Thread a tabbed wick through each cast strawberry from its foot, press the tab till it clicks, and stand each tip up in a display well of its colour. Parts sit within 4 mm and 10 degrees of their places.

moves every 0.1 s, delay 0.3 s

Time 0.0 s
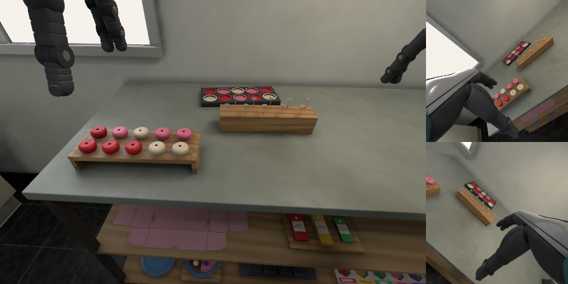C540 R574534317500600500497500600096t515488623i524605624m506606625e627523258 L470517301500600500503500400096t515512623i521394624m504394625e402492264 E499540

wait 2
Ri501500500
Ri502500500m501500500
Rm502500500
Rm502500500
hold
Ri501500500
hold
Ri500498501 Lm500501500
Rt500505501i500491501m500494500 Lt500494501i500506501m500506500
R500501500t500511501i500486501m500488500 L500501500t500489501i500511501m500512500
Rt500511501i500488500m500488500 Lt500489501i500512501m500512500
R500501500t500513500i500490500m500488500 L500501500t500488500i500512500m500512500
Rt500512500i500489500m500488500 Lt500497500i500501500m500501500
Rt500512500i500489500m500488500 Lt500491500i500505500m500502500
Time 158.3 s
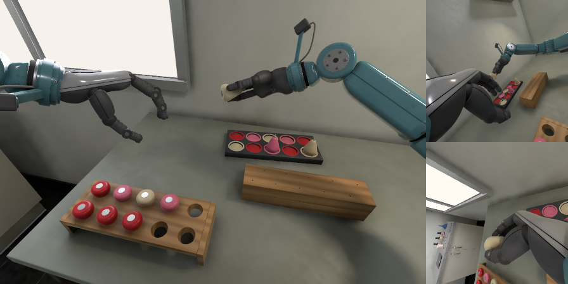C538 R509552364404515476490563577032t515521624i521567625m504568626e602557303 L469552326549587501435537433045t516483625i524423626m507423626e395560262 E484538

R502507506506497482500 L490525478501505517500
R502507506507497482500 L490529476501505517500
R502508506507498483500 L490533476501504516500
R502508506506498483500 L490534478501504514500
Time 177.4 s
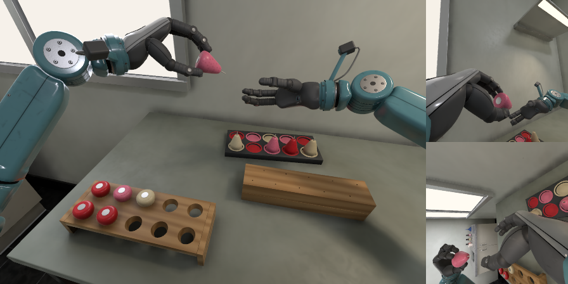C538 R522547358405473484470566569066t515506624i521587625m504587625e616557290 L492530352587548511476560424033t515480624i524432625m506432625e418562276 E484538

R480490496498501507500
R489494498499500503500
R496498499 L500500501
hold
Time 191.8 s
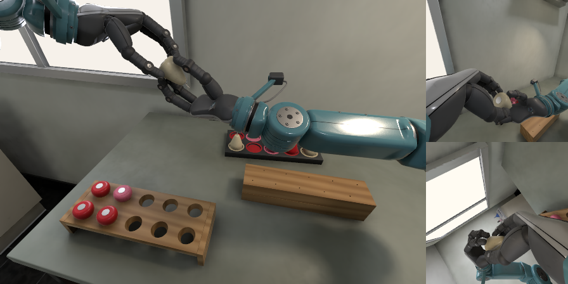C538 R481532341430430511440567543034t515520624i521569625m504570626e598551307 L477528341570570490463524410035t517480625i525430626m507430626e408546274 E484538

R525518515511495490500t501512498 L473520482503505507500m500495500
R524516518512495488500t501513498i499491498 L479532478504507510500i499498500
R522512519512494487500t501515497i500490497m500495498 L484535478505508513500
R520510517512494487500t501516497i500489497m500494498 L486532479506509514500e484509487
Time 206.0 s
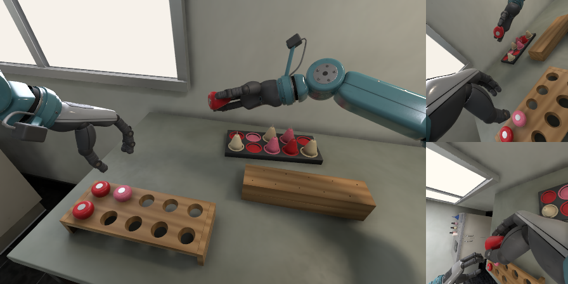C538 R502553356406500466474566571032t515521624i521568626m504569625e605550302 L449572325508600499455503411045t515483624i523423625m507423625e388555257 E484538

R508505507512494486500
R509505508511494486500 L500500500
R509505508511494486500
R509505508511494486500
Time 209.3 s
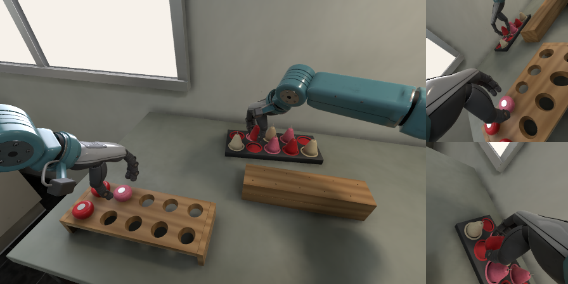C538 R531595378500600500468500595032t514521624i521568626m504569625e596543308 L447590323501600500455501411045t515483624i523423625m507423625e387563252 E484538

R500505500t502516497m500495499
hold
hold
R500501500t502512498i500493498m500496499 L500501501t500495500i500503500m500503500
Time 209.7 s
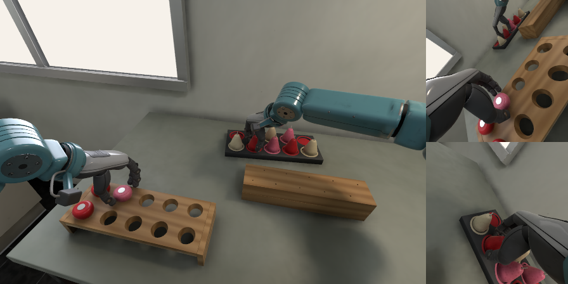C538 R531602378500600500468500595032t514521624i521568626m504569625e596546309 L447594323501600500455501411045t515483624i523423625m507423625e386565251 E484538

R500500500t501504500i500498500m500499500 L500502501t500493500i500505500m500505500
Rt500499500i500501500m500501500 L500502500m500505500
R500500500t500499500i500501500m500502500 Lt501500500i500505500m500505500
R500498500t500498500i500502500m500502500 Li500505500m500505500
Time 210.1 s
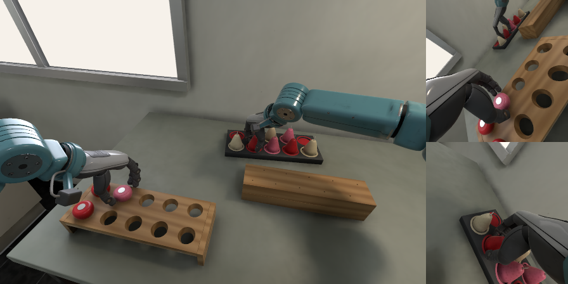C538 R531602378500600500468500595033t514521624i521568625m504569625e596546309 L447594323501600500455501411042t515482625i523424625m507424625e387565251 E484538

R500494500t500498500i500502500m500503500 Li500505500m500505500
R500482500t500495500i500507500m500506500 Lt500498500i500501500m500501500
R500468500t500490500i500513500m500511500 L500500500t500491498i500502499m500501499
R500457500t501488500i500515500m500513500 L500495500t501485497i500504498m500504498
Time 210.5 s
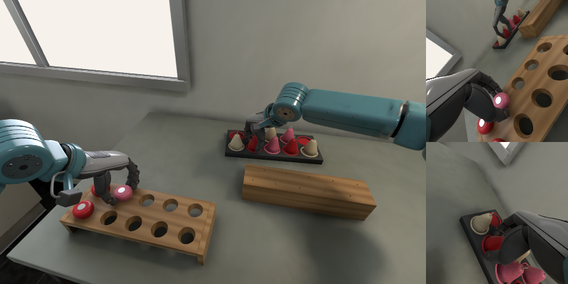C538 R531602378500600500468500595037t514519624i521570626m504571625e596546309 L447595323501600500455501411037t515481625i523430626m507430625e386565251 E484538

R500453499t501492500e500479499 L500487500t501482496i499507498m500507497
R499458498496502505500 L500474500500500501500
R497466497492505510500 L501463500499500500500i499508499m499508498
R495474495489506513500 L502454501499500497500
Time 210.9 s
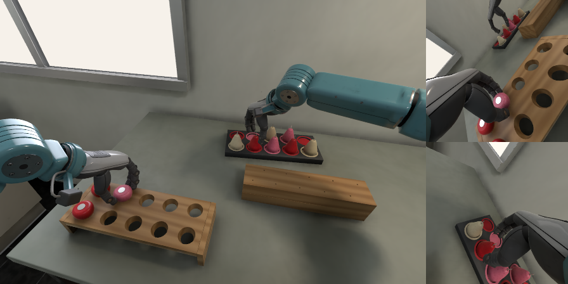C538 R531590378500600500468500595057t514510625i521582626m504582626e596542308 L447594323501600500455500411034t515479624i524430625m507430625e387565252 E484538

R493479493489506514500 L503449503499500493500
R491482491489507514500 L505451506499501488500
R491486490489507514500 L509456510499501483500
R490489490489506514500 L512464512498501481500e506493508
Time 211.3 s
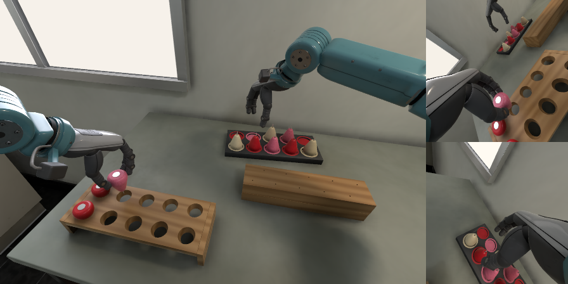C538 R529575376487599490473506596065t515506624i521587626m504587625e596536308 L447579323502600500455501411033t515479624i524430625m506431625e387558255 E484538

R491492490489506514500 L513470512498501481500
R491493490489507515500 L512473511499501482500
R491493490488507515500 L511475511499501482500
R491493491489506514500e505502497 L511476511499501481500
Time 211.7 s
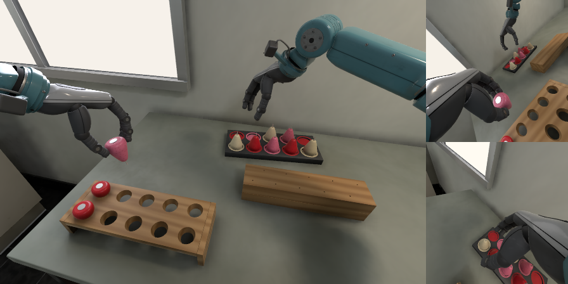C538 R525568371466591477480518596065t515506624i521587626m504587625e596536308 L452560327525597498455509411033t515479624i524430626m506431625e389553259 E484538

R492494491489506514500e507501496 L512477511499501481500
R492494491489506514500e507505496 L513475512498501481500
R493495492489506514500 L514473513498501481500
R493495492489507514500 L516470514499501482500
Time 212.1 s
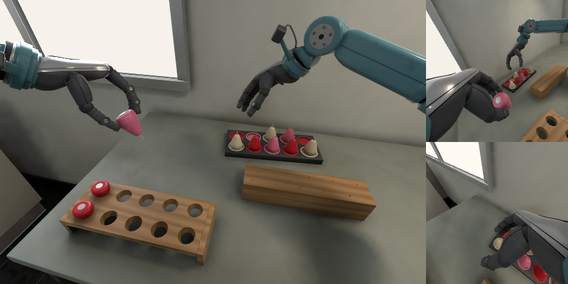C538 R520564367445576467485530594065t515506624i521587626m504587625e598538307 L458548332550586495457520412033t515479624i524430626m506431625e393554262 E484538

R492495491489507515500 L517469514499501484500
R492496491489506515500 L515472512499501488500
R493496491489506514500 L512480509499500491500
R492496491489506514500 L506490504
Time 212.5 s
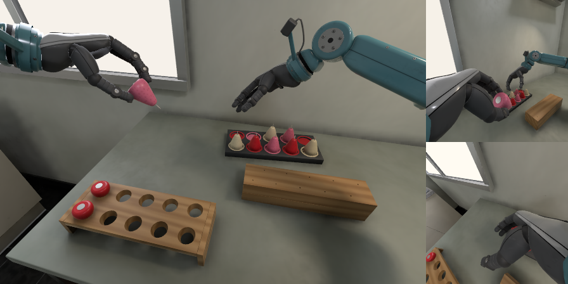C538 R516560362427557462486543589065t515506624i521587626m504587625e602540305 L465535337572569493463530412033t515479624i524431626m506431625e399554267 E484538

R492495491489507514500 L501497501
R492495491489507514500
R492495490489506514500
R491496490489506515500
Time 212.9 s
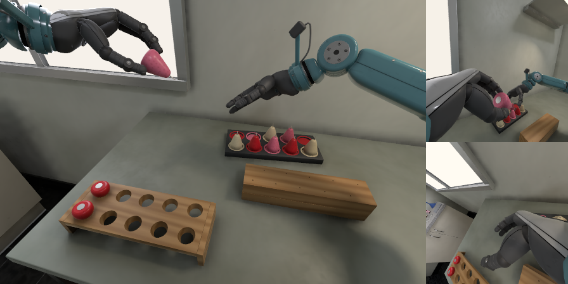C538 R512557358414533462484554582065t515506624i521587626m504587625e605544302 L470526341581558491466533412033t515479624i524431626m506431625e405552271 E484538

R491496490489506515500
R490495489489506514500e507503493
R490494489489507514500
R489494488488507514500
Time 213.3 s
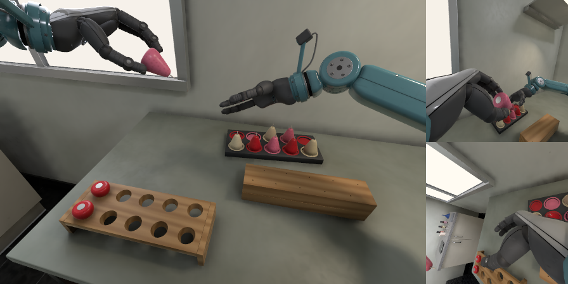C538 R508554354406508467479564574065t515506624i521587626m504587625e609548299 L470526341581558491466533412033t515479624i524431626m506431625e405552271 E484538

R488494488488506514500
R487493487489506514500
R486492486490506514500 Lt501485497i499509498
R485491486489506514500
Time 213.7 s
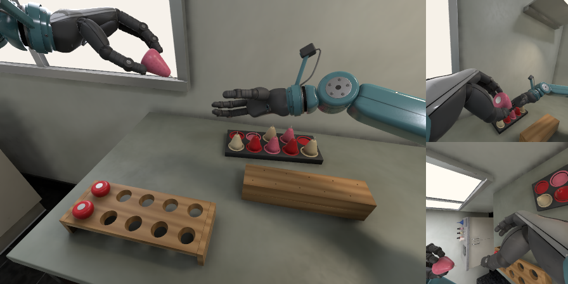C538 R504551350404483478472571565065t515506624i521587626m504587625e611550297 L470526341581559491466533412033t515479624i524431626m506431625e405552271 E484538

R482490486489507514500
R479487486489506515500
R479485488490506514500e487470513
R480486493492505510500e483473514
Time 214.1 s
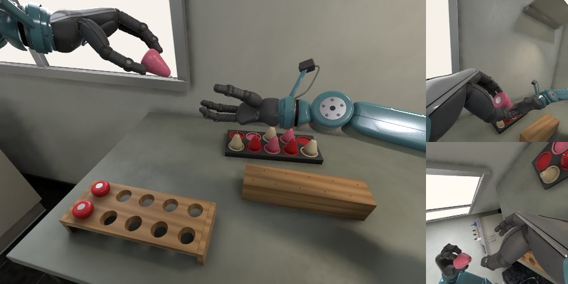C538 R498547345409460492462574555065t515506624i521587626m504587625e612550296 L470526341581559491466533412033t515479624i524431626m506431625e404552271 E484538

R483489497495503505500e483480512
R490494499498501502500
hold
hold
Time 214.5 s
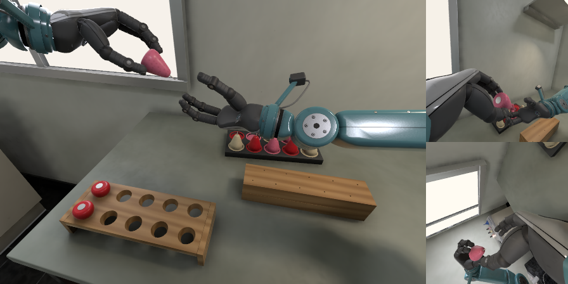C538 R490540340418443506453574548065t515506624i521587626m504587625e607540301 L470526341581559491466533412033t515479624i524431626m506431625e405552271 E484538

hold
R496497500t500503500i500499500m500497500
R492494501t500506500i500496500m500495500
R488490502m500495500
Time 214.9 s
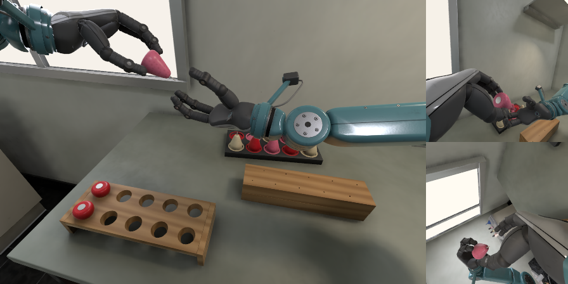C538 R487539340419442508452574547065t515506624i521587626m504587625e604537303 L470527342581559491467533412033t515479624i524431626m506431625e404552271 E484538

R485489502t500505500i500496500m500495500
R483488501t500504500i500496500m500495500
R482487502t500504500i500495500m500495500
R484488502t500504500m500495500
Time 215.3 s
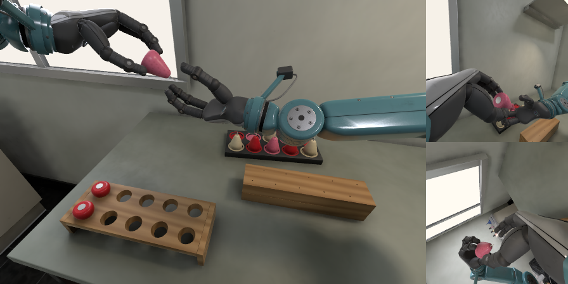C538 R483536341419442508452574547056t515511624i521584626m504582626e601535305 L470527342581559491467533412033t515479624i524431626m506431625e405552271 E484538

R487490501t500504500i500495500m500494500
R490493501t500504500i500495500m500494500
R493495501t500504500i500494500m500494500
Rt500504500i500494500m500494500
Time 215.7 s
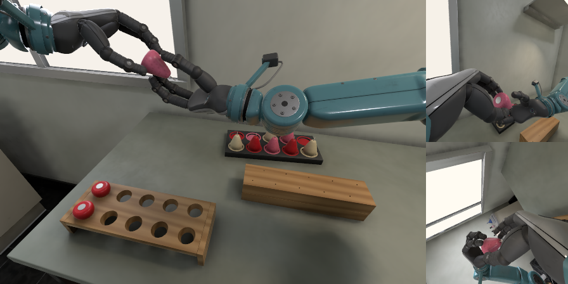C538 R476531341419442508452574547046t515516624i521579626m504576626e595529308 L470527342581559491466533412033t515479624i524431626m506431625e405552271 E484538

Rt500504500i500494500m500494500
Rt500499500i500494500m500500499
Ri500494500
Rt500504499i500497499m500497499 Lt501488498i499506498m500506498
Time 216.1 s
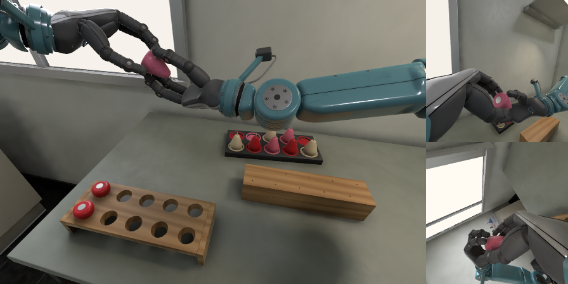C538 R473529341419442508452574547036t516520625i521572626m504570626e592526309 L470526342581558492467533412033t515479624i524431626m506431625e405552271 E484538

Rt500511498i500494498m501494499 L500500500t500496499i500502499m500502499
R501501500i500494498 L498499500t500501500i500499500m500499500
R509506500t500511498i500493498 L491494501t500501500i500499500m500499500
R518512500t501512498i499492498m500495498 L482490502t500502500i500498500m500498500
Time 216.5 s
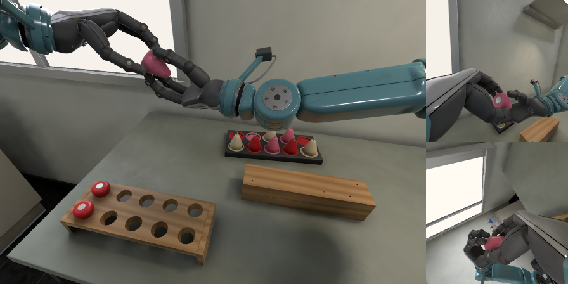C538 R474529342419442508452574547034t515519624i521569626m504569625e592526309 L470526341581558492466533412033t515479624i524431625m506431625e405552271 E484538

R524516505503498497500i499493498 L474496499501501502500t500504500i500494500m500494500
R525519511507496492500 L468506496501501505500i500494500m500494500
R524518516510494489500m500495499 L469522492502501510500t500502500m500495500
R522516519512493488500 L476534489503501514500
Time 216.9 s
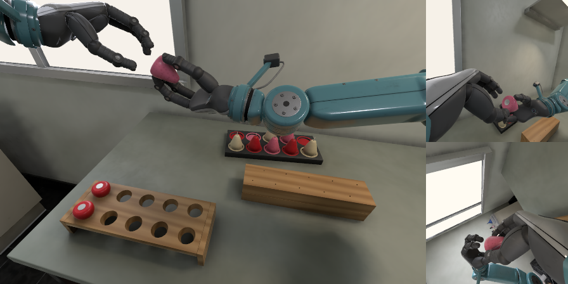C538 R479532342419442508452574547032t515520624i521568625m504568625e595529308 L465524342580559491466533412037t515481624i524429625m506429625e404550271 E484538

R521514521512494487500t501513498 L483536489503502516500
R520512519512494487500t501515497i500492498m500494498 L486533490502502517500
R517510516512493488500t501513498i500493499m500495499 L487528491503502518500e488498491
R515510515512493488500t501512498 L487527492503502518500
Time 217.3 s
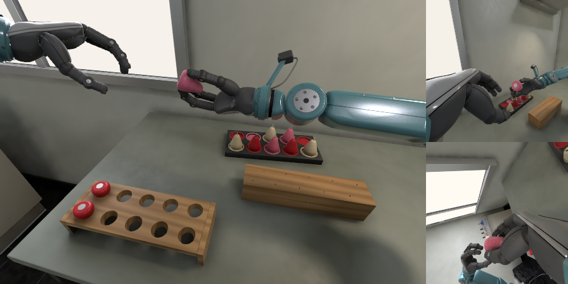C538 R488541349410456492460573555032t515520624i521568625m504568625e604544304 L453535338570571493460530414045t515484624i524424625m506423625e398552266 E484538

R513509514512493488500 L488525492503502517500
R513507514512493487500m501495498 L489525492503502517500
R513507513511493487500 L489526492503502517500
R512507513511493487500 L488528492502502517500
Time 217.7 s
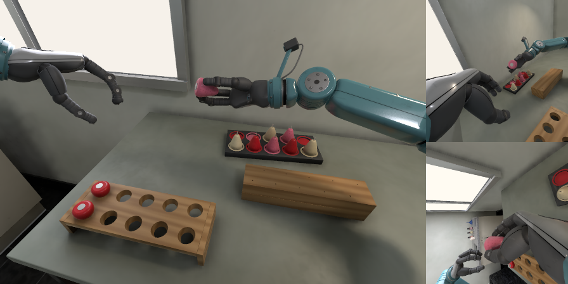C538 R495546355406477477467569565032t515521624i521568626m503568626e604550303 L446548334549587494450522416045t515484624i524423625m506423625e393553262 E484538

R511507512512494488500 L487531491503502517500
R510506512512494488500 L487534491503502517500
R510505511512493487500 L487537491503502516500
R510506511512493487500 L488537492502501513500
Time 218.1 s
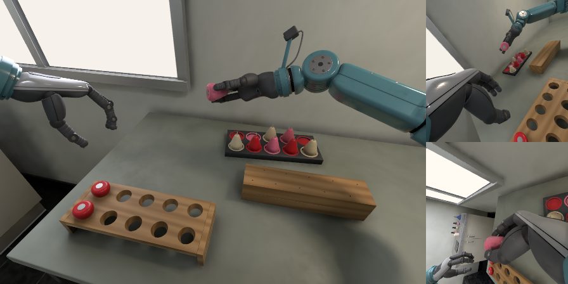C538 R501550360407500464472563573032t515521624i521568626m504568626e601549305 L440560330525597496444511418045t515484624i524423625m506423625e389554258 E484538

R509506511512494487500 L491531494501501509500
R509506510512494487500 L496523496501501505500
R510506510512493487500 L499512499
R509506510512493488500 L500504500
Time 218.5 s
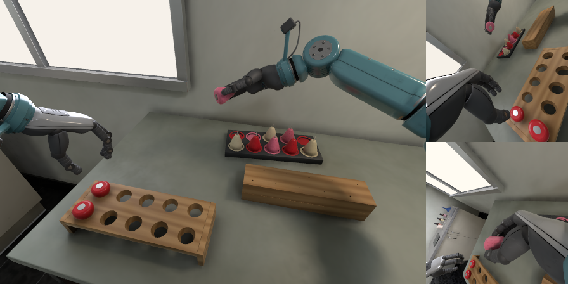C538 R506554365413524457475553581032t515521624i521568626m504568625e597546308 L434576327503600500440502420045t515484624i524423625m506423625e386558253 E484538

R509506510511494488500
R509506510511494487500
R509506510512493487500e492489503
R509506510512493487500
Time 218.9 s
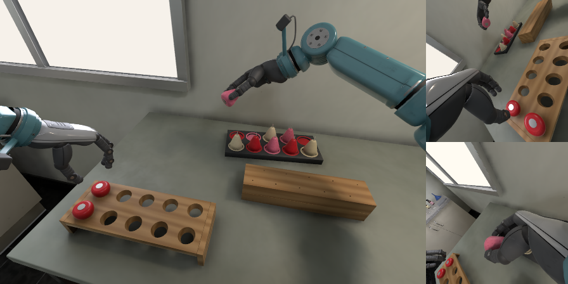C538 R510557369424547455475542587032t515521624i521568626m504568625e593543310 L433581326500600500440500420045t515484624i524423625m506423625e385561251 E484538

R509507510512493487500
R509507510512493487500
R510507510512493487500
R511508511512494488500
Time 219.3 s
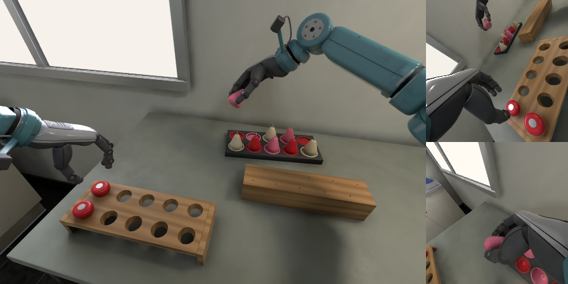C538 R515561374440568459473531591032t515521624i521568626m504568625e589539312 L433581326500600500440501420045t515484624i524423625m506423625e385561251 E484538

R511509511512494488500
R511510512512493487500
R512510512512493487500
R513511513512494488500
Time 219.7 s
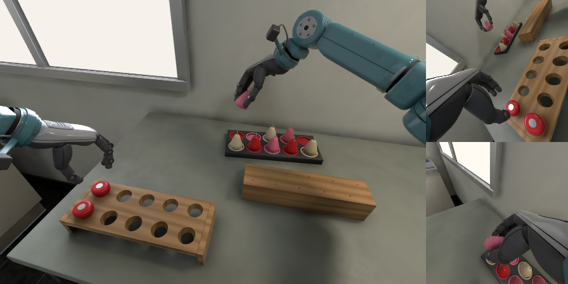C538 R520565379457585468469520593032t515521624i521568626m504568625e587537313 L433581326500600500440501420045t515484624i524423625m506423625e385561251 E484538

R514514513512494488500t502512498i500494498m500494498
R514517513512493487500
R514520514512493487500e501501501
R513522513511494488500 Le499496500
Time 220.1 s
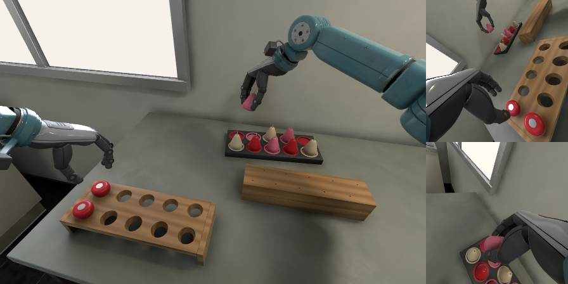C538 R526570385477595481462509592032t515521624i521568626m504568625e586536313 L433581326500600500440501420045t515484624i524423625m506423625e385561251 E484538

R509522509508495491500
R505520505506497494500
R502513502
hold
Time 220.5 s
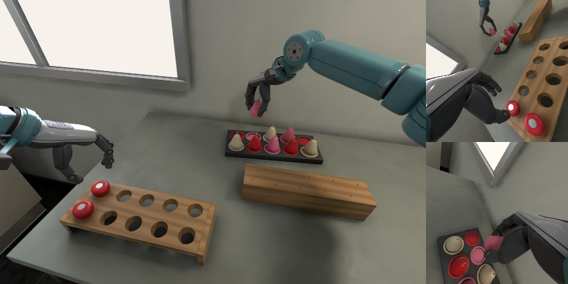C538 R532579391496600496454501589032t517520624i522568625m504568625e586538313 L433581326500600500440500420045t515484624i524423625m506423625e385560251 E484538

R500500500500500500500t499512498
hold
R500501500 L500501500
R500508500 L500509500
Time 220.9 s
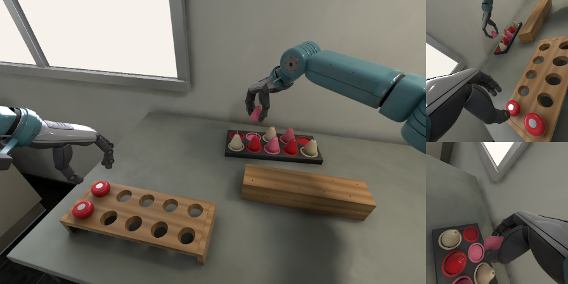C538 R533584392500600500452500588032t517520624i522568625m504568625e587540313 L433581326500600500440500420045t515484624i524423625m506423625e384560251 E484538

R500518500 L499518500
R500528500 L499525500
R500533500 L499527500
R500531500 L500522500
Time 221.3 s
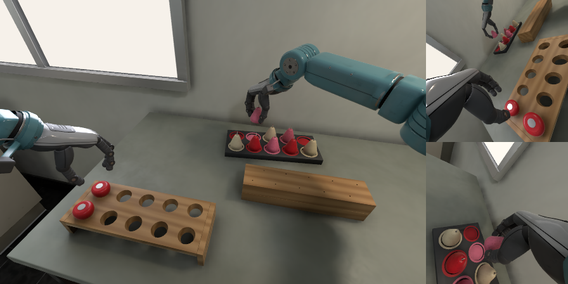C538 R533586393500600500452500588032t516520624i522568625m504568625e587540313 L433583326500600500440501420045t515484624i524423625m506423625e384561250 E484538

R500524500 L500515500
R500515500
R500509500 L500502500
R500505500
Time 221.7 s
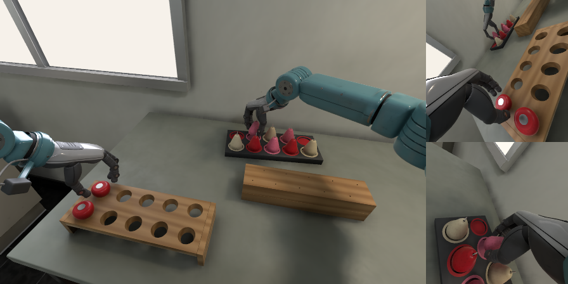C538 R533599392500600500452500588032t516520624i522568625m504568625e587546313 L433593326500600500440501420045t515484624i524423625m506423625e384566248 E484538

hold
Rt501514497m500493497
Rt501515497i499493499
Rt501512498i499494499m500495498 L500500500t500496500i500503500m500503500
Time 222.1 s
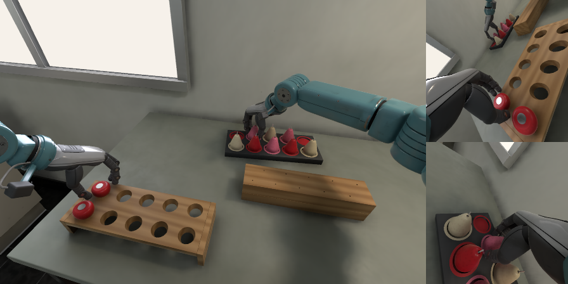C538 R533602393500600500452500588032t516520624i522568625m504568625e587549313 L433594326500600500440501420045t515484624i524423625m506423625e384567248 E484538

R500500500t500504500i500498500m500498500 L500501500t500494500i500505500m500505500
Rt499499500i500501500m500501501 L500502500m500505500
Rt499499500m500502501 L500502500t500501500i500505500m500505500
R501499500t500498500i500502500m500502500 Lt500501500i500505500m500505500
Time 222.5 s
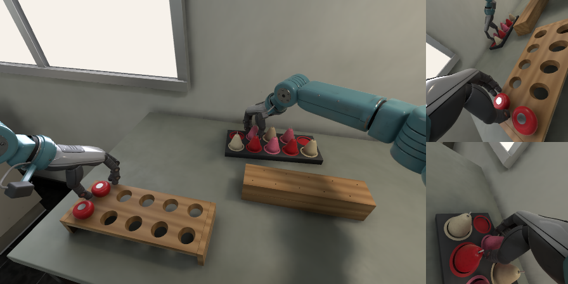C538 R533602393500600500452500588032t516520625i521568625m504567625e587549313 L433594326500600500440501420042t515482624i524425625m506424625e384567248 E484538

R500498500t500498500i500503500m500503500 Li500505500m500505500
R500494500t500495500i500507500m500507500 Lt501497500i500501500m500501500
R500482500t499491500i500512500m501513500 Lt501490499i499502499m500502499
R500469500t499488500i500515500m501515500 L500500500t501484498i499505499m500505498
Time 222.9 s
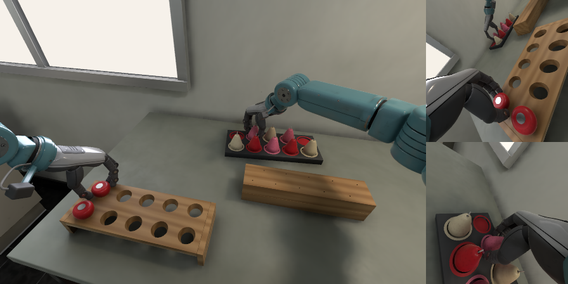C538 R533602392500600500452500588036t516518625i521570626m503570625e587548313 L433595326500600500440501420036t515482624i524430625m506430626e384567247 E484538

R500457500t500492500e500479501 L500495500t501484496i499507498m500507497
R500452499m500506500e499476501 L500488500t501483496i499509498m500508497
R498456497495502504500e496480500 L500476500m500509497
R496463494491505509500 L501466500t501484497
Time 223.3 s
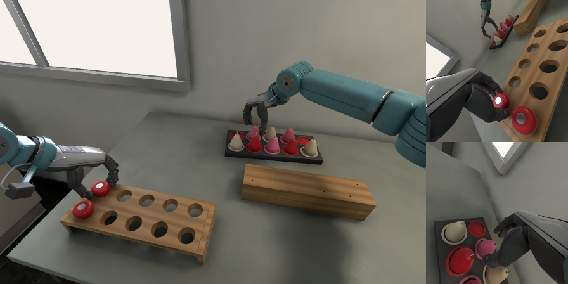C538 R533593392500600500452500588060t515508625i521584626m504584626e587545313 L433595326500600500440500420034t515479624i524431625m506431625e384567247 E484538

R493472491488506512500 L501457501499499498500
R490478487487507512500 L503452501499499494500
R487484484487507512500 L508454502499498489500
R487488483488507512500 L512459504499497485500
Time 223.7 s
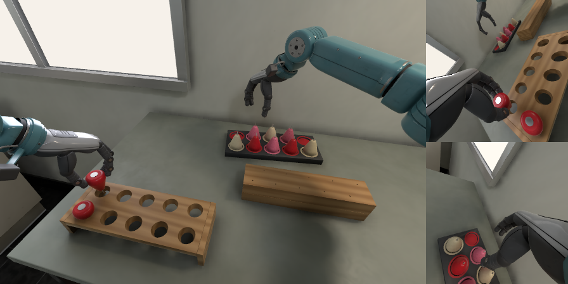C538 R532575390491599492457504590066t516506625i521587626m504587626e586537313 L433583326501600500440501420033t515479624i524431625m506431625e384563250 E484538

R489492484488507512500 L515467505499497483500
R489493485487507513500 L517473506499498482500
R489494486487507513500 L517478505498497482500
R490494486488506512500 L516481505498497482500
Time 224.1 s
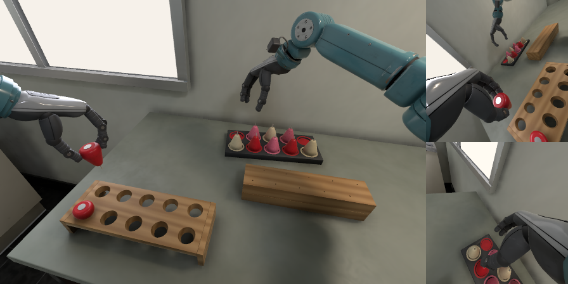C538 R526568383472593475464514592066t516506625i521587626m504587626e586535313 L438564327518598499444510418033t515479624i524431625m506431625e386556254 E484538

R491495486488506512500 L515482504499497483500e503504502
R491496487487507512500 L515482504499497483500e502505501
R491496488487507512500 L516482505499497482500
R492496488488507513500 L516482505498497482500
